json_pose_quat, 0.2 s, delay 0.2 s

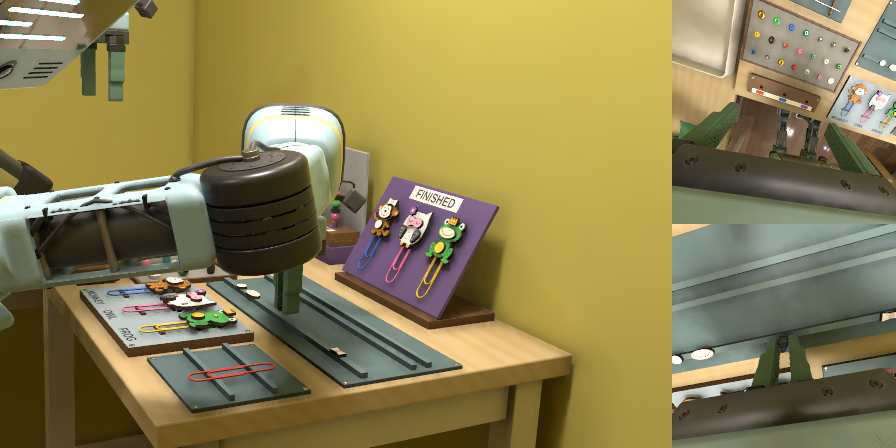R 519 -229 25, 1 0 -100, -10 -100 0, 13. L 426 193 264, 0 0 -100, 0 -100 0, 110. Base. Camera -38 -1115 346, 57 80 -20, 82 -57 5
{"right": {"position": [0.519, -0.229, 0.025], "rotation": [0.002, -0.999, 0.050, -0.005], "gripper": 0.013}, "left": {"position": [0.426, 0.193, 0.264], "rotation": [0.000, 1.000, 0.001, 0.000], "gripper": 0.110}, "base": [0.000, 0.000, 0.000]}

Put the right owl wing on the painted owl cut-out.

{"right": {"position": [0.463, -0.180, 0.037], "gripper": 0.010}, "left": {"position": [0.425, 0.193, 0.264]}}
